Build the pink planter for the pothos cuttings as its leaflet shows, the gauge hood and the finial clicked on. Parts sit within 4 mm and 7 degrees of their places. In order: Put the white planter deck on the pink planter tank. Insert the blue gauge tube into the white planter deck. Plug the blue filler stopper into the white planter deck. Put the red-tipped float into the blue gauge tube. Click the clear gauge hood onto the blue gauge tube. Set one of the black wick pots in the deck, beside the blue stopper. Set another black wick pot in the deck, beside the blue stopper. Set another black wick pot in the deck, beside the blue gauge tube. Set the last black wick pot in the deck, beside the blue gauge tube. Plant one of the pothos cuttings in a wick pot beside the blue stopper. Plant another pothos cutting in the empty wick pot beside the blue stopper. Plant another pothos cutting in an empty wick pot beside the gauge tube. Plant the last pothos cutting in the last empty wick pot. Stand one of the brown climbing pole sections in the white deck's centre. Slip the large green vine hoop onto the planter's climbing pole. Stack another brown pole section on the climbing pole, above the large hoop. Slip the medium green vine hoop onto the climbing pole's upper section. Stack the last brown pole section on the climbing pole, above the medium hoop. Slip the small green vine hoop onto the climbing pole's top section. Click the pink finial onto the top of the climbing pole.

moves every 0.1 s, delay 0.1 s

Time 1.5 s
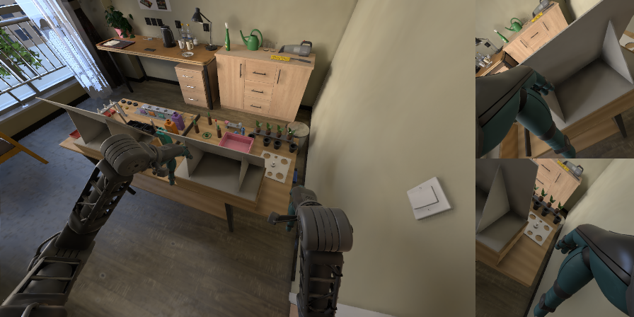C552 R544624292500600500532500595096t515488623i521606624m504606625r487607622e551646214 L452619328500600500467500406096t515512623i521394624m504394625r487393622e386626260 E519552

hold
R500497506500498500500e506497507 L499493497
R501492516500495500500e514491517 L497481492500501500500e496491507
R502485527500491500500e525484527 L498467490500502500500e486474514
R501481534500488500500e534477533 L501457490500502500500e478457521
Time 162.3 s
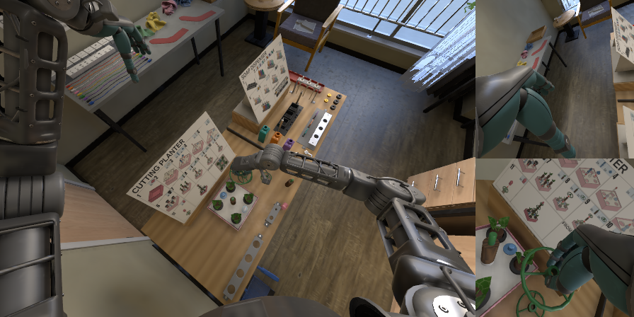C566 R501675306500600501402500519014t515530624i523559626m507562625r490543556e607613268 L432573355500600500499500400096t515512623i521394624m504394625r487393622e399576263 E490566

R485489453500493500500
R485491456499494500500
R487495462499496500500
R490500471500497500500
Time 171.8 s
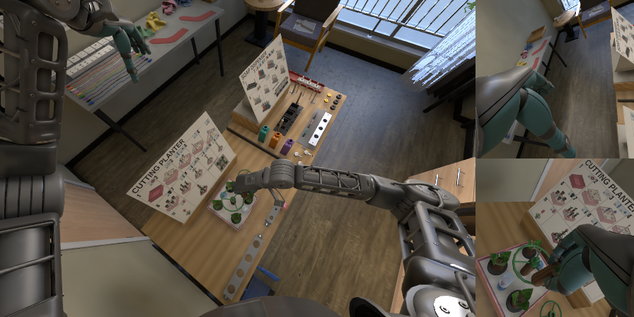C566 R503662284500600500400500506020t515528624i524563625m506564625r490543556e617606264 L432573355500600500499500400096t515512623i521394624m504394625r487393622e399576263 E490566

R470494489
R484504494
R494511498
R499510499
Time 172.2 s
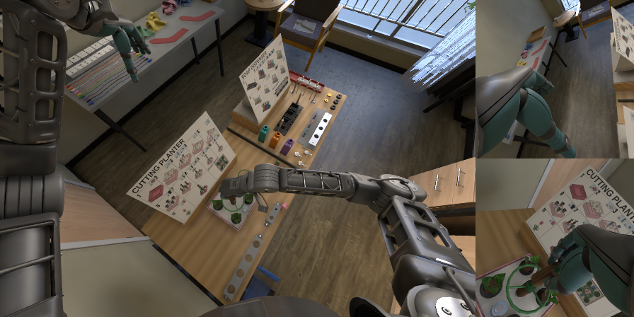C566 R493661280501600500400500506020t515528624i524563625m506564625r490543556e606611270 L432573355500600500499500400096t515512623i521394624m504394625r487393622e399575263 E490566

hold
hold
hold
R501500500501500500500
R501501500503500500500
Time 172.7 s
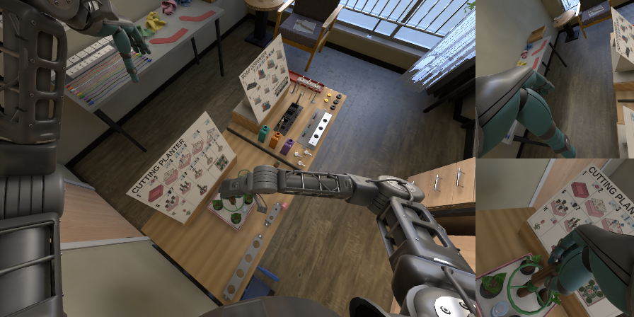C566 R492662280500600500400500506020t515528624i524563625m506564625r490543556e606612269 L432573355500600500499500400096t515512623i521394624m504394625r487393622e399575263 E490566

R501502499504500500500
R501503499505500499500
R501503499505500499500
R500503499
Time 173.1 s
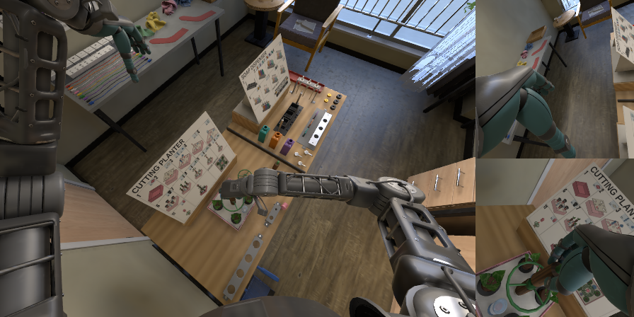C566 R493663280501600507400501506020t515528624i524563625m506564625r490543556e606613268 L432573355500600500499500400096t515512623i521394624m504394625r487393622e399575263 E490566

R500505500
R500506500
R500505500
R500505500
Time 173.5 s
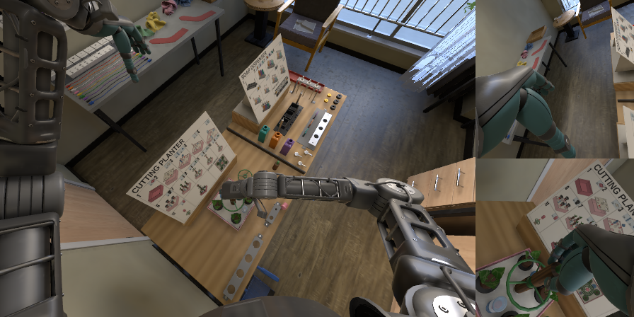C566 R493665280501600508400501506020t515528624i524563625m506564625r490543556e606613268 L432573355500600500499500400096t515512623i521394624m504394625r487393622e399575263 E490566

R500506500
R500506500
R500505500
R500505500
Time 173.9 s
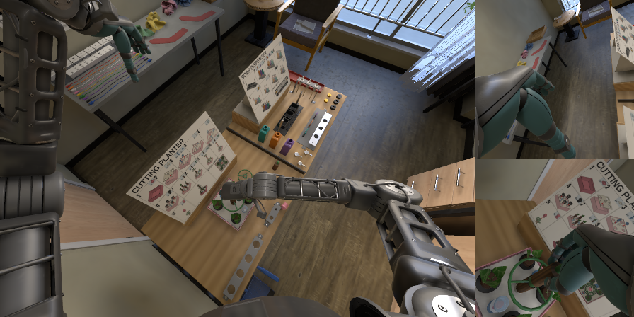C566 R493668280501600508400500506020t515528624i524563625m506564625r490543556e606614267 L432573355500600500499500400096t515512623i521394624m504394625r487393622e399575263 E490566

R500505500
hold
R501503500t501517495i499493498m500490496r500501500
Rt501519494i498492498m500489496
Rt502521493i498491497m500488495
Rt501516496i499493498m500491497
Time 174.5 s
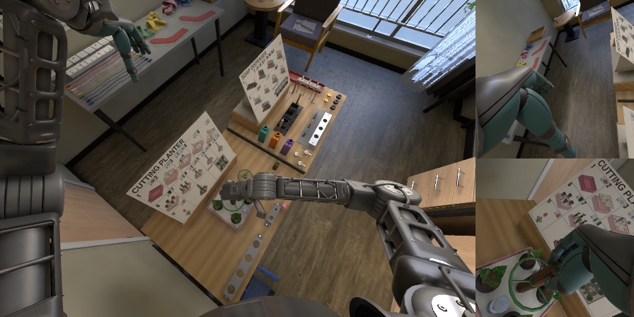C566 R493669280501600508400500506020t515529624i523563625m506564625r490543556e606615267 L432573355500600500499500400096t515512623i521394624m504394625r487393622e399575263 E490566

Rt500505499i500498499m500497499
R501502500t500499500i500501500m500501500
R501501500t500497500i500504500m500503500
R501498500t500495500i500505500m500505500
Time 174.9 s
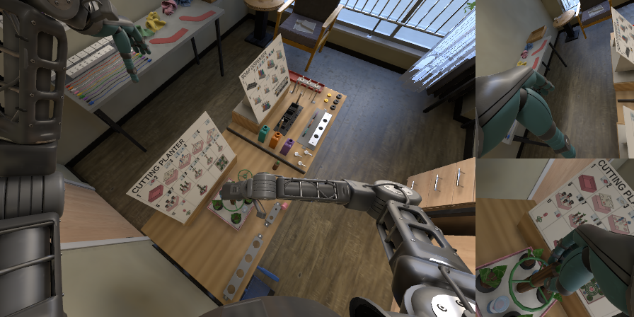C566 R493669280501600508400500506023t515527624i524564625m506565625r490543556e606615267 L432573355500600500499500400096t515512623i521394624m504394625r487393622e399575263 E490566

R500489499t500489500i500512500m500512500r500498504
R500479498t500492500i500509501m500510500r500497506
R500468498m500506500r500497507
R500461497r500499506
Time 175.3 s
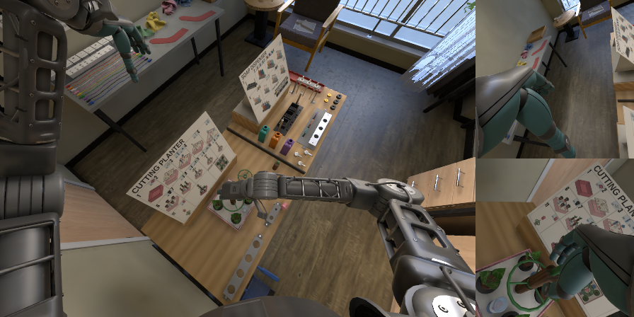C566 R493660280501600508400500506044t515517624i524576626m506577625r490540562e607612268 L432573355500600500499500400096t515512623i521394624m504394625r487393622e399575263 E490566

R501466500
R502478504r500500502
R506496512r500500501
R509511522499500500500
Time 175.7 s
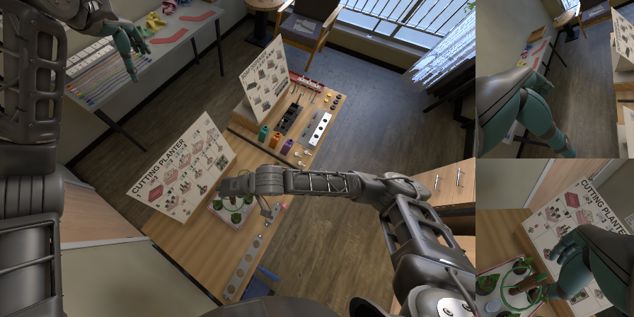C566 R494651282501600508400500506044t515517624i524576626m506577625r490540565e608609271 L432573355500600500499500400096t515512623i521394624m504394625r487393622e399575263 E490566

R513524531
R514531536499500500500
R516534538498501500500
R516535539
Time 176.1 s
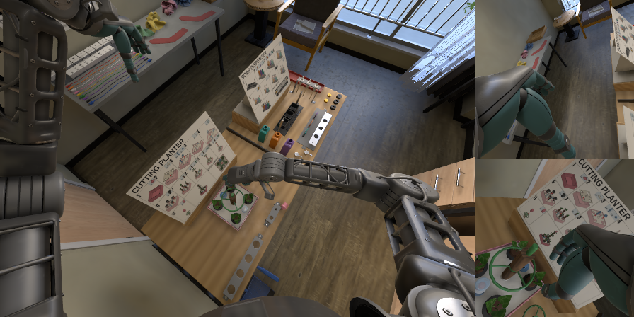C566 R499661294501600506400501506044t515517624i524576626m506577625r490540566e610608269 L432573355500600500499500400096t515512623i521394624m504394625r487393622e399575263 E490566

R516535539499500500500
R516536538499500500500e494501504
R515539536498500501500
R512542531
